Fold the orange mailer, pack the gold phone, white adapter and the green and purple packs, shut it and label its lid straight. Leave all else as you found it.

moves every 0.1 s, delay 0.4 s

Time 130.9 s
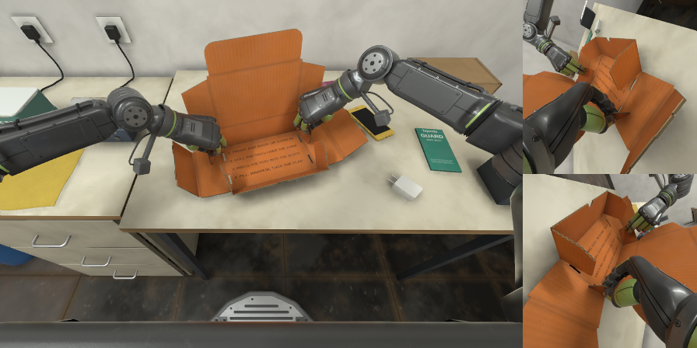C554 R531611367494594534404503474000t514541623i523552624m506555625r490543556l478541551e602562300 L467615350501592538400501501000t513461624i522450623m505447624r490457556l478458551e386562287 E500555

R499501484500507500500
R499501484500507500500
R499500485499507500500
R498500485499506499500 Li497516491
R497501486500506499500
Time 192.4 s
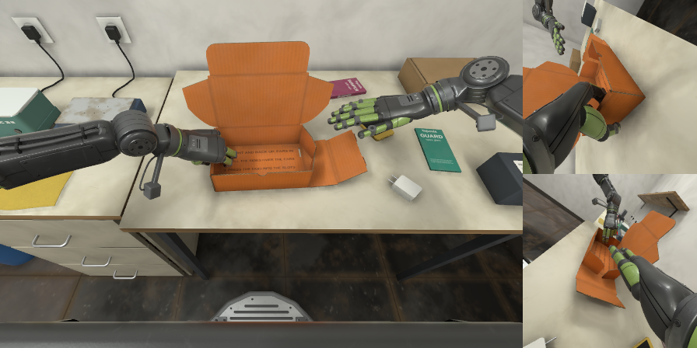C554 R565600346473596498404473509030t557603575i527643597m504654602r482644597l460623585e623561278 L470618344500590544400503495034t515478624i524430625m506428625r490460562l478460556e384562285 E500555

Rt502499500 Ll500500501
hold
Rt507496502i500498503m500499501
Rt521477514i499488513m501494506r501487512l500496504 Lr499499504
Rt520448533i498478520m501478517r503442523l503474517
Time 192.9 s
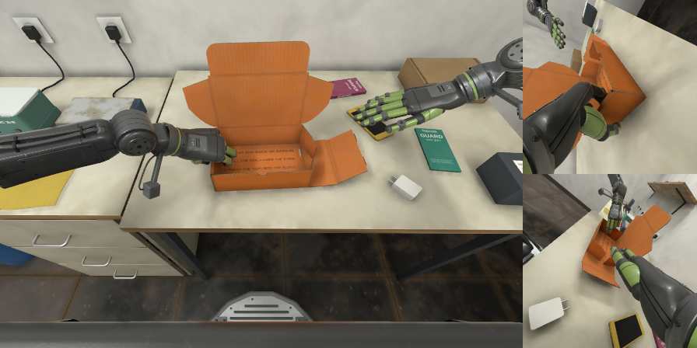C554 R578597348482598501402482508029t554604574i527643597m504654602r482644597l460623585e625557276 L470617345501590544400503495034t515478624i524429625m506428625r490461567l479461559e384561285 E500555

Rt495421545i498471522m502467519r506405498l512433511
Rt450409537i498474515m501466515r506415461l517422479 Lr500499503
Rt445432520i499483509m501477508r506453448l513444460
Rt457462503m500486503l509481464 Lr500499502
Rt483484497m500492501l504499487
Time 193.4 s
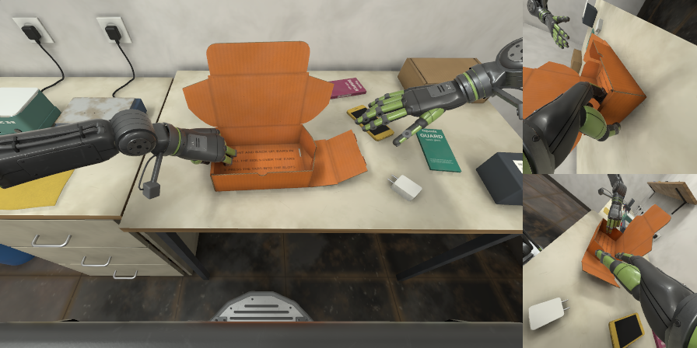C554 R578597348482598501402482508046t577572595i525628612m505640614r484609618l462608597e625557276 L470617345501590545400504495034t515478624i524429625m506428625r490461567l479460559e384561285 E500555

Rt491493498r500500496l502500495 Lr500499502
Rl501501497
Rl501500498
Rt499503501i500497501m500498500l500500499 Lt500503500i500497500m500497500
R499506499t500514501i500484501m500488500 L499489499
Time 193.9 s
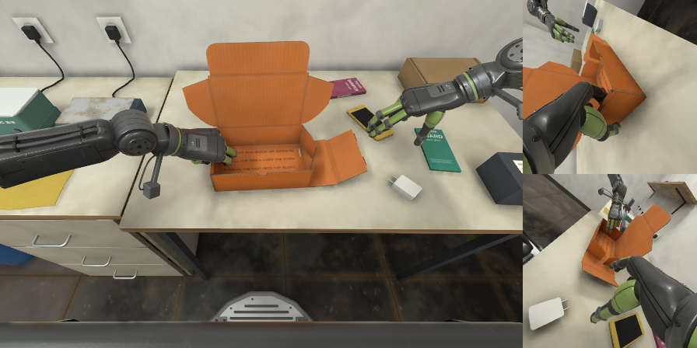C554 R578597348482598501402482508096t518490624i524606624m506607625r490540568l478538562e625557276 L470617345501590544400503495034t515478624i524429625m506428625r490460567l479460559e384561285 E500555

R498514499 L499467499
R498513499t500512500i500488500m500488500 L503454501498500500500t500513500i500487500m500487500r500500499
R499505498t500511500i500489500m500488500 L507457500496500500500t500516500i500485500m500485500
Rt500513500i500488500m500488500 L513469501492499500500r500500498
R500499499t500513500i500489500m500488500 L519481502488498500500
